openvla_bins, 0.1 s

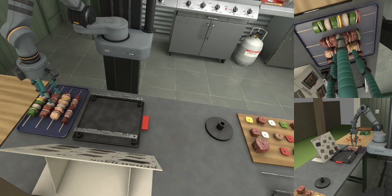R -451 -14 783, -8 67 74, -39 -71 59, 57. Base. Camera 1499, 9 -67 -73

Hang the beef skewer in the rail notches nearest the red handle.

127 129 129 128 128 128 114 128 128 128
